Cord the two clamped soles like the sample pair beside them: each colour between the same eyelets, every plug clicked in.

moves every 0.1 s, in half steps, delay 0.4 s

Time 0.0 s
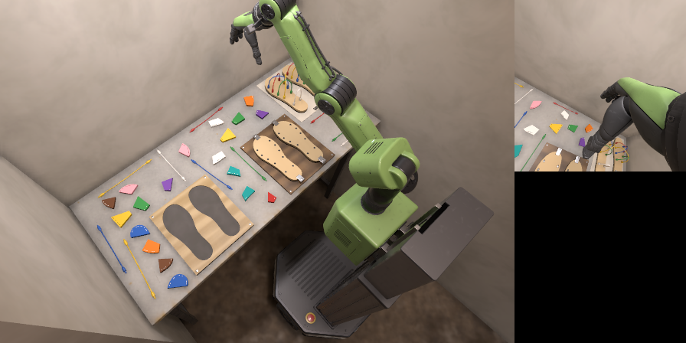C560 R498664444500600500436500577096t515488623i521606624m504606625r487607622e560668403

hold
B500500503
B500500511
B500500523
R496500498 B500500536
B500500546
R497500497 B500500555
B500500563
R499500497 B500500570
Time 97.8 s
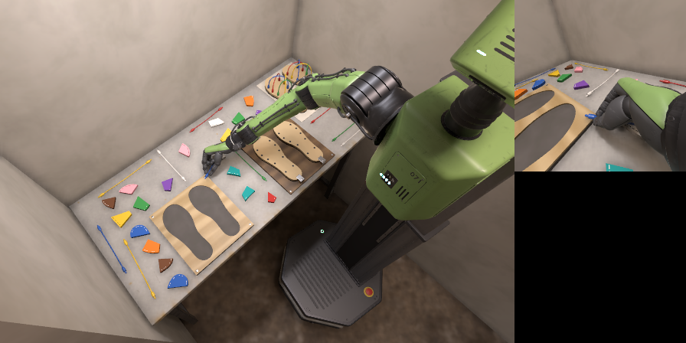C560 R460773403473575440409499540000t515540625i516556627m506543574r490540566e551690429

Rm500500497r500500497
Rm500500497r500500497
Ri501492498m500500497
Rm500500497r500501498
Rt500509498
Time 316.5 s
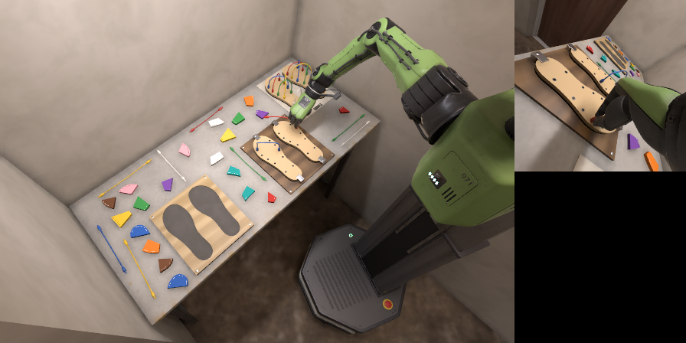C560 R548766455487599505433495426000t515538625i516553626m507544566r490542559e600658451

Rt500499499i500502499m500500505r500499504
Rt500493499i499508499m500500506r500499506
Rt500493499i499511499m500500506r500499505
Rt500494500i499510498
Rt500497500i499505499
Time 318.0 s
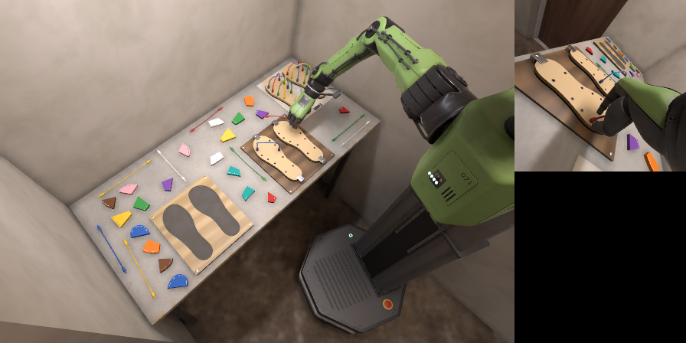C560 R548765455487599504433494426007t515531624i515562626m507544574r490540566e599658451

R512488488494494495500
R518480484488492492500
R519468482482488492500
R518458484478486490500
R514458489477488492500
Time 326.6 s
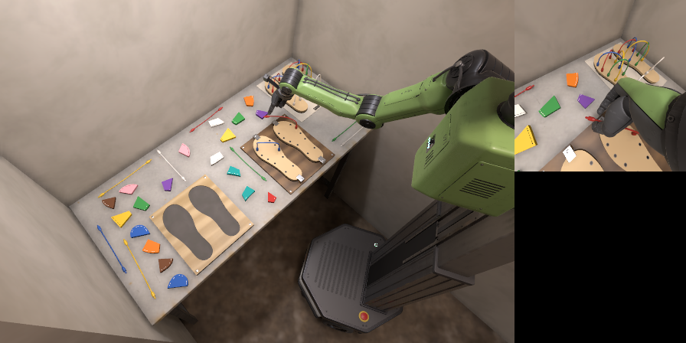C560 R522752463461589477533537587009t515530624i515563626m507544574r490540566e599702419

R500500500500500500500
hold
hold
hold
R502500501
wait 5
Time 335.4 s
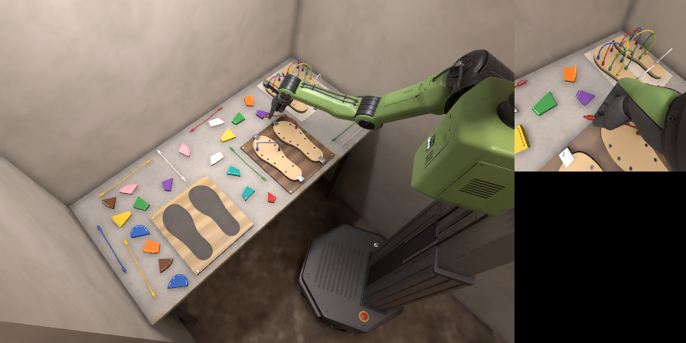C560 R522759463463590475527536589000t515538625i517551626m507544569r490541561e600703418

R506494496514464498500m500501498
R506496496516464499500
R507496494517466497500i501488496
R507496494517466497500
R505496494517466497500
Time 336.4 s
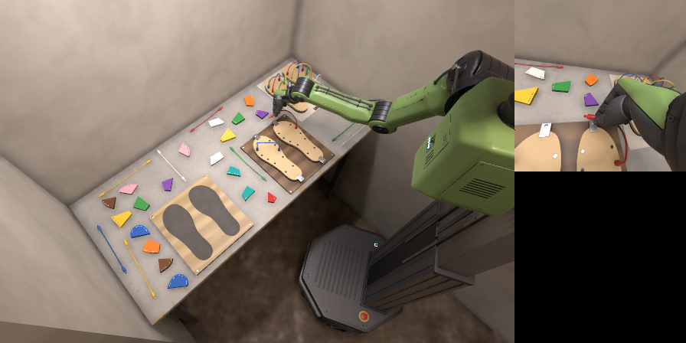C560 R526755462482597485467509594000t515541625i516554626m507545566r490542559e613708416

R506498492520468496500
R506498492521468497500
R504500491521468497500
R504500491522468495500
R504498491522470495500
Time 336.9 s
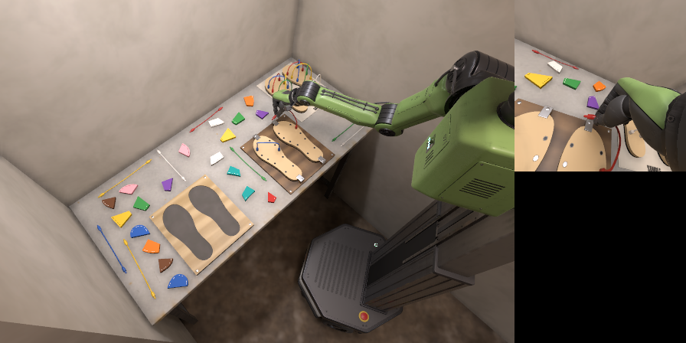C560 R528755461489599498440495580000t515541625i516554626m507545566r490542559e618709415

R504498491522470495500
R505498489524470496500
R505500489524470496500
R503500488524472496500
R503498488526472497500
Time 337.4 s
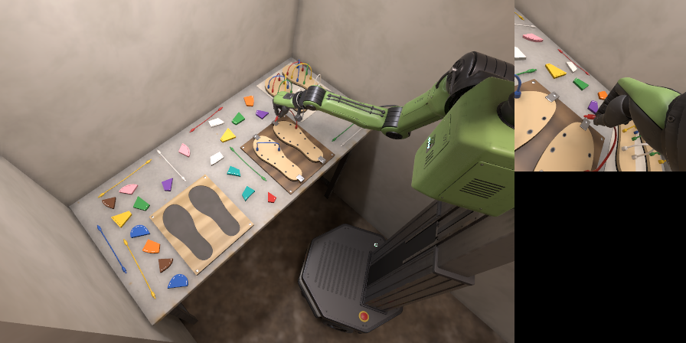C560 R530755459491598516419484557000t515541625i516554626m507545566r490542559e624711413

R503498488526472497500
R503498488526472497500
R502500486526472497500
R502500486529474496500
R502500486529474496500
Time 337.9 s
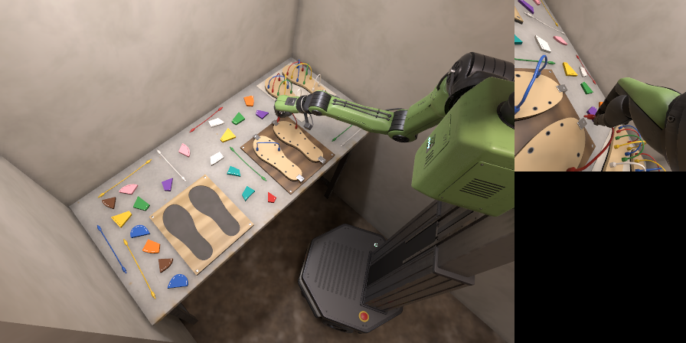C560 R531754457488593535407477528000t515541625i516554626m507545566r490542559e629712411

R501500483529474496500
R501502483529476496500
R502504481529476496500
R500506480528478497500
R500504487518486499500
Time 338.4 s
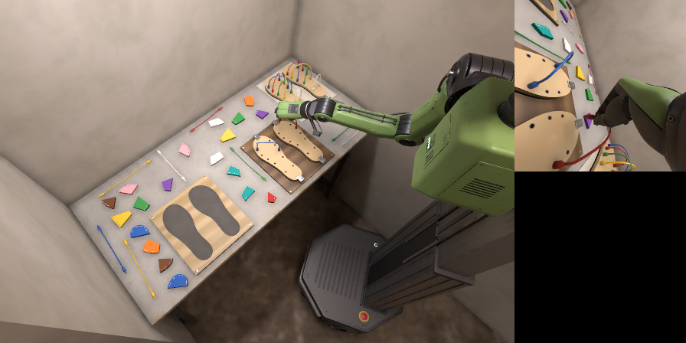C560 R531753455480582554403478498000t514541625i516554626m507545566r490542559e633713407

hold
hold
hold
hold
R499506488512490497500
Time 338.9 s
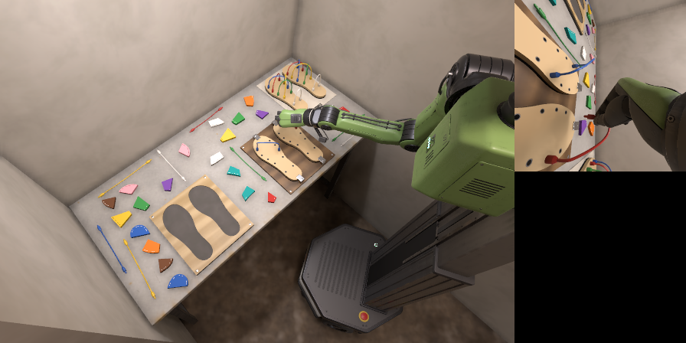C560 R531754451472569566404483477000t514541625i516554626m507545566r490542559e636714403

R499516478525482494500
R498528475522484495500
R498534481515488496500
R498530490510494498500t501509497i502490497
R499520497t501508497i502491497m500499501
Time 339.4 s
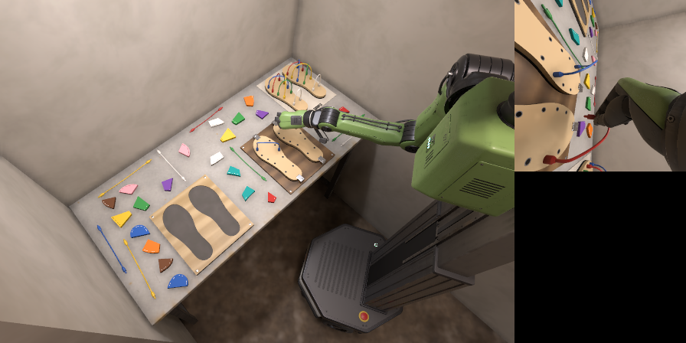C560 R530755449469564570406487470000t514541625i516554626m507545566r490542559e636714401

R501510498500500500500r500499501
R501506498
Rm500500501
hold
hold
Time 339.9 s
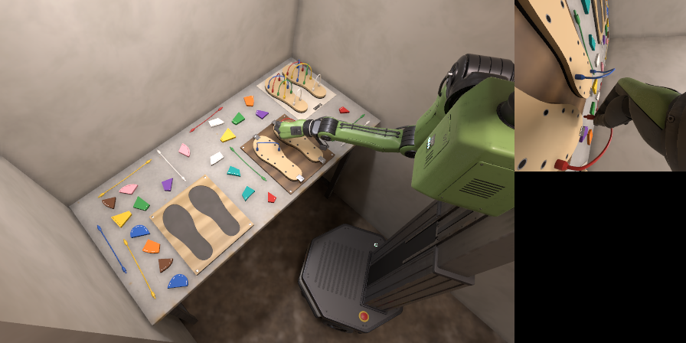C560 R530761447466559573407491464000t515539626i517552626m507544567r490542559e635715398

hold
hold
hold
hold
hold
hold
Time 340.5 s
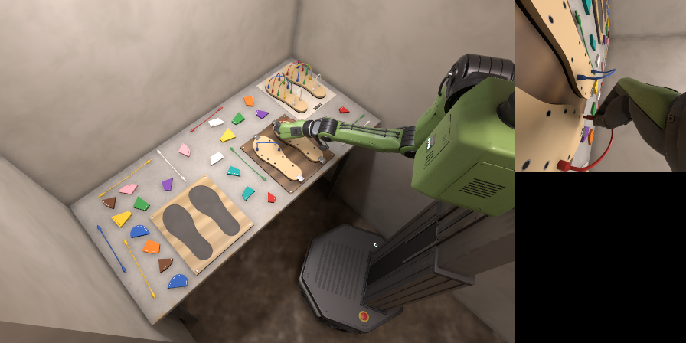C560 R530761447466559573407491464000t515539625i517552626m507544568r490541560e635715398

hold
R502506501498500504500
R502512501497502505500
R503512499
R500508500499500502500
R500506500
R500506500
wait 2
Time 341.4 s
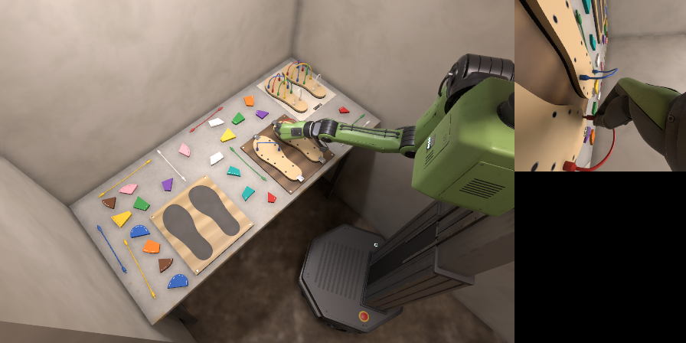C560 R530763447465559572407488465000t515539625i517552626m507544568r490541560e635715398

Rt501512497i501491497
Rt501513497i501490497m500500499r500501499
R500502500498502499500m500500498
R499500502487508494500
R497498503476514491500
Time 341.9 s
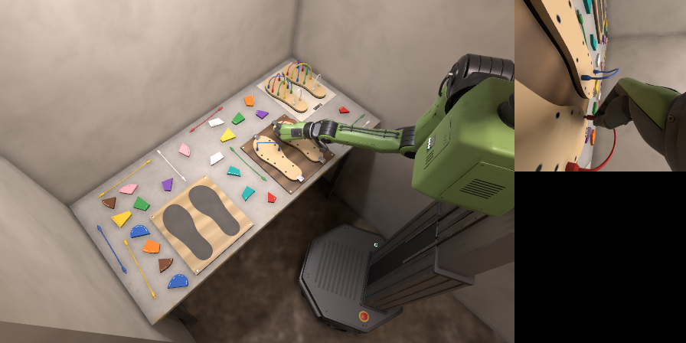C560 R530764447464559572407488465000t515539625i517552626m507544568r490541560e635715398

R494496504469520490500
R494498504469522490500m500500501
R496498505471522491500t501510497
R497498503472522494500t501509497i501490497
R497498503472524494500i502489497
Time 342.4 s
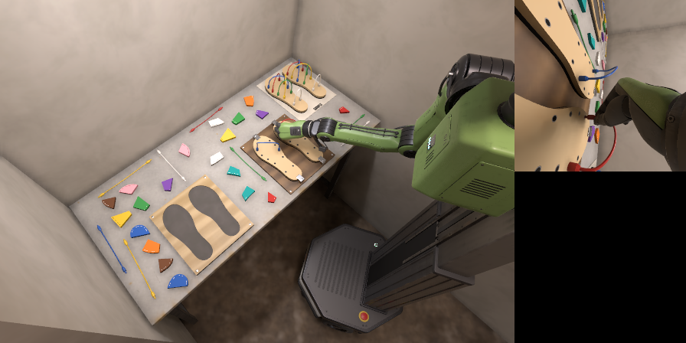C560 R530764447472569567405488473000t514541626i516554626m507544566r490542559e632715399

R498498504471526496500t502511496i502488496m500500499
R497498505473526496500
R497498505474526499500r500500499
R498500504476528500500
R498500504475528502500t502511497
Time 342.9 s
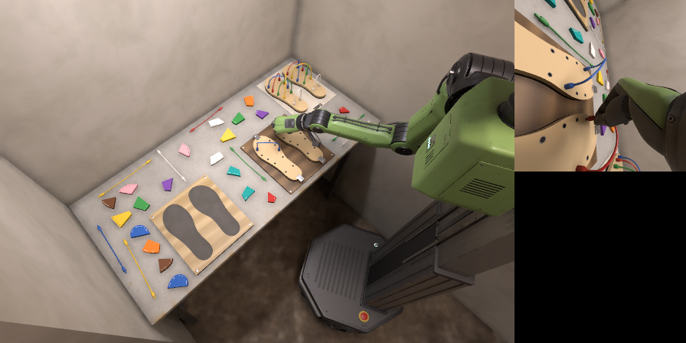C560 R530764448490586550401490497000t514541625i516554626m507544567r490542559e626714402

R498500504477530502500
R498500504479530503500r500500501
R498500504478530505500m500500501
R501500503480528506500
R502502501488518503500
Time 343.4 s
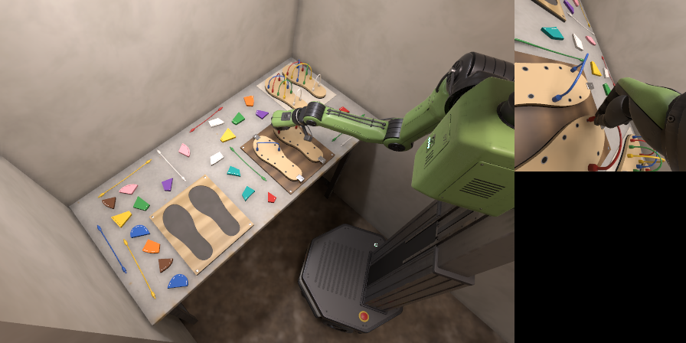C560 R530764448501595530403493524000t513541625i516554626m507544566r490542558e621713405

R503506499
R501506498
hold
hold
hold
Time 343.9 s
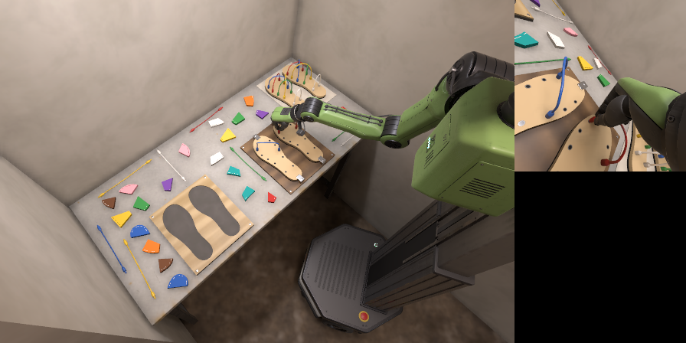C560 R530764449502599514411495546000t513541625i516554626m507544567r490542559e620713406

R502508496
R503510495500498500500
R503512495
R503514497
R503512497
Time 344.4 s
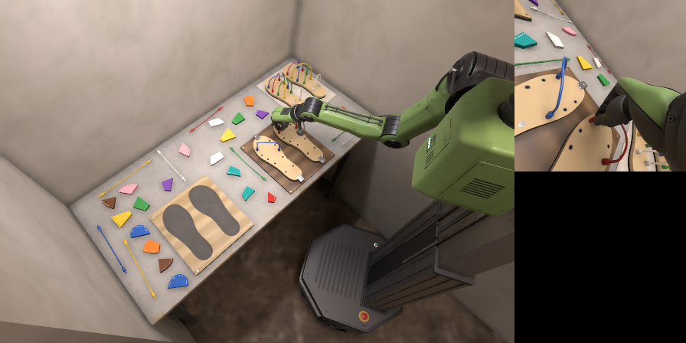C560 R530764448502599514411495546000t513541625i516554626m507544567r490542559e620713406

hold
hold
R503514499
R503516497
R503518497
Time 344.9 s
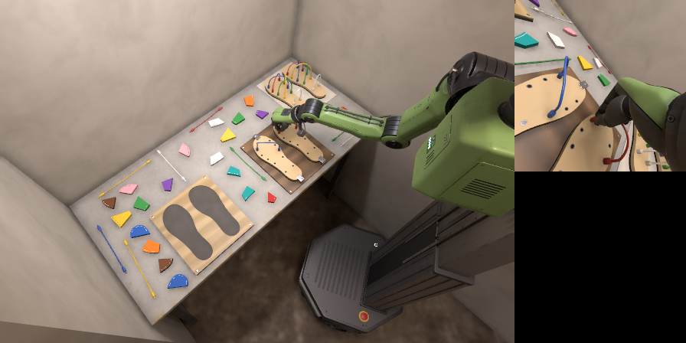C560 R530764448501599515411494545000t513541625i516554626m507544567r490542559e621713406

R503520497
hold
hold
hold
R506516496
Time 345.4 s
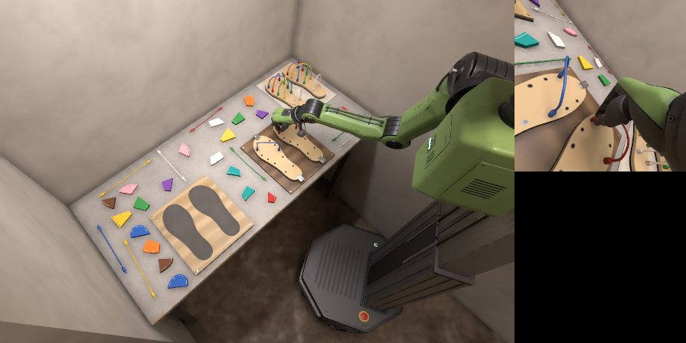C560 R531765448501599515411494545000t513541625i516554626m507544567r490542559e621713406

hold
R500508500
R492498503r500499501
R492498503500500500500t502505498i501492498m500500502r500499502
Rt502497499i500501499m500500505r500499505
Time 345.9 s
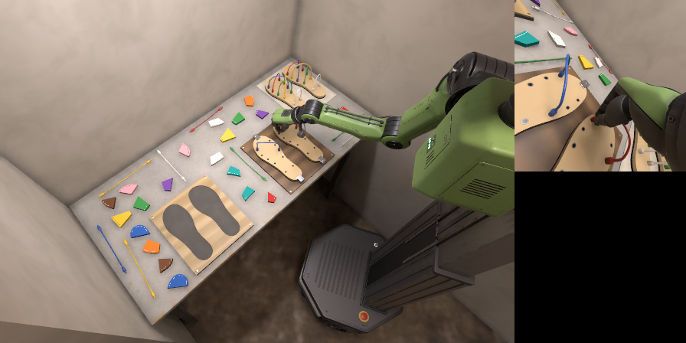C560 R530766448501599515411494545000t513541625i516555626m507544567r490542559e621713406

Rt502491499i499508499m500500506r500499506
Rt502491499i499509499m500500506r500499505
Rt502492499i499509499m500500502
Rt500497500i499504500m500500502
Ri500501500
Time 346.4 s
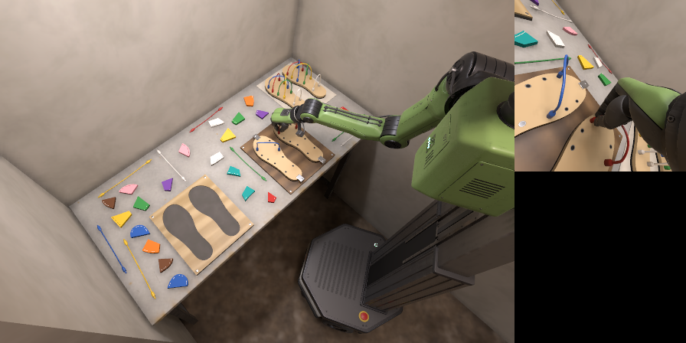C560 R530766448501599514411495546000t514537625i516556626m507544571r490541563e620713406

hold
Ri500499500
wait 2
R491484482498498499500t500498500i500502500
R481466465496496500500
R475440458496496500500
R473420459496498500500
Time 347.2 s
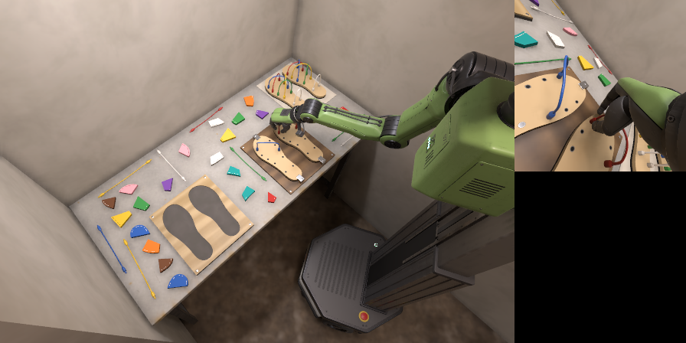C560 R529765448501599515411494545007t515531624i515563625m507544575r490540566e620713406

R462412458493496497500
R450416455490494493500
R445420452488492492500
R443420452488492492500
R445420452487490490500
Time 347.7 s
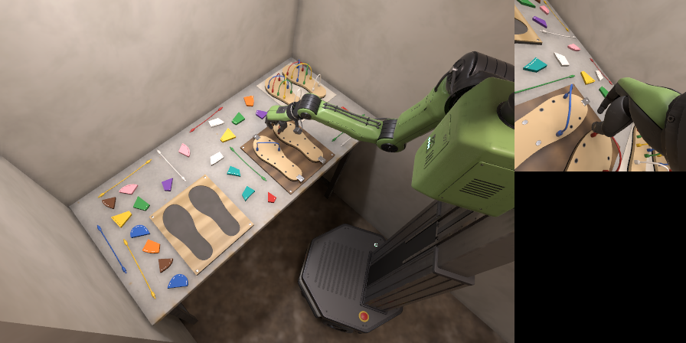C560 R523749438501599510410497543010t515529624i515564625m507544575r490540566e613713402

R445420452487490490500
R445422452486490491500
R445422452486490491500
R445420452488490492500
R447422453488492492500
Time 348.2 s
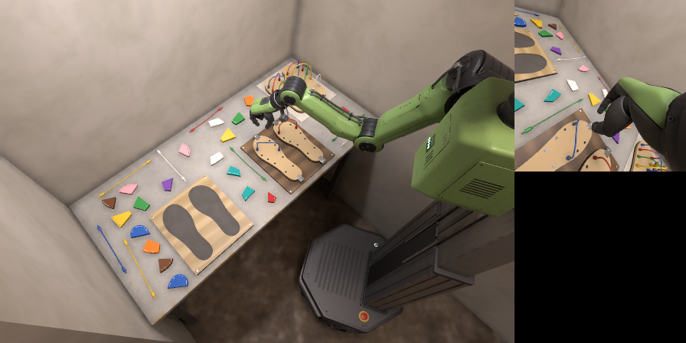C560 R508727426509600499407508535010t515529624i515564625m507544575r490540566e591706399

R456432457490492493500
R467444467493494497500
R480462477495496497500
R489478486
R494490493
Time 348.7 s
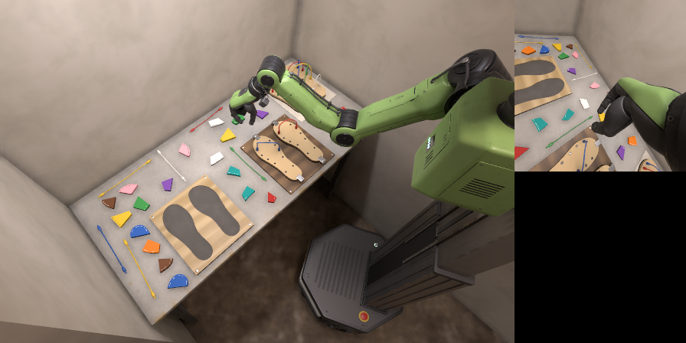C560 R495707413516598490405519525010t515529624i515564625m507544575r490540566e571692396

hold
hold
hold
B500500495
B500500481
